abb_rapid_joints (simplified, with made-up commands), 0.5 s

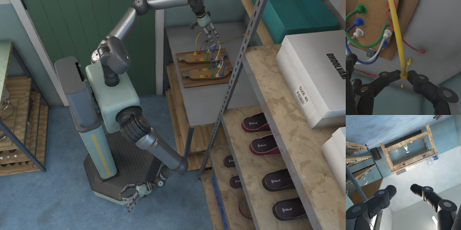R joints 37 29 -136 69 -70 41 -126, -78 -311 412, -99 9 -7, -11 -95 30, 22, tips 0 -21 145, 23 103 129, 0 19 147, -23 103 129. L joints 123 29 -116 60 -72 22 38, 746 278 932, 40 -9 -91, -5 99 -12, 6, tips 0 14 143, 23 -79 144, 0 -10 144, -23 -78 145. Torso joints 480. Base. Camera -77 -852 2089, 26 47 -84, 90 -42 4
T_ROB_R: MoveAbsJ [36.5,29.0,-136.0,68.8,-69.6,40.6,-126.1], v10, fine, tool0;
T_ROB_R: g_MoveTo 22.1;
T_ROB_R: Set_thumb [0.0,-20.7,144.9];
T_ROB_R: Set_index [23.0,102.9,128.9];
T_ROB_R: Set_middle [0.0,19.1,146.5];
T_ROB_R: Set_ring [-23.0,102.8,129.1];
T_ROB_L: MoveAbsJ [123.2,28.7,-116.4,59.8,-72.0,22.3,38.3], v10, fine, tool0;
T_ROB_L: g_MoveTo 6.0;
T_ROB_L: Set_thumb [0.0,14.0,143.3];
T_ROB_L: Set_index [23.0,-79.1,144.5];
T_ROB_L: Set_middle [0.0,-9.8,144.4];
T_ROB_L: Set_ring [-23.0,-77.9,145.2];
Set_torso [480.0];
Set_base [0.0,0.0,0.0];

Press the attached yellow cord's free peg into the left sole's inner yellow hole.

T_ROB_R: Set_thumb [0.0,-20.8,144.8];
T_ROB_R: Set_index [23.0,102.9,129.0];
T_ROB_R: Set_middle [0.0,19.2,146.5];
T_ROB_R: Set_ring [-23.0,102.8,129.2];
T_ROB_L: MoveAbsJ [130.6,28.1,-121.6,71.3,-67.5,24.9,6.6], v150, fine, tool0;
T_ROB_L: g_MoveTo 0.0;
T_ROB_L: Set_thumb [0.0,-9.5,130.4];
T_ROB_L: Set_index [23.0,-77.4,145.4];
T_ROB_L: Set_middle [0.0,24.1,122.5];
T_ROB_L: Set_ring [-23.0,-78.1,145.2];
Set_base [0.1,0.0,0.0];
